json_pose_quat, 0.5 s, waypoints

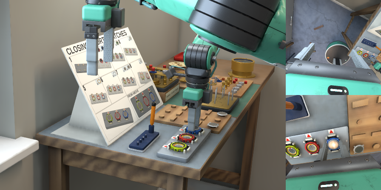R 452 -191 38, 0 0 -100, -22 -98 0, 34. L 629 217 309, 0 0 -100, 0 -100 0, 110. Base. Camera 373 1141 545, 17 -94 -30, -98 -19 4
{"right": {"position": [0.452, -0.191, 0.038], "rotation": [0.002, 0.994, -0.109, 0.001], "gripper": 0.034}, "left": {"position": [0.629, 0.217, 0.309], "rotation": [0.000, -1.000, 0.000, 0.001], "gripper": 0.110}, "base": [0.000, 0.000, 0.000]}

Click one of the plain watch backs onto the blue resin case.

{"right": {"position": [0.452, -0.191, 0.037], "gripper": 0.042}, "left": {"rotation": [0.000, -1.000, 0.000, 0.000]}}
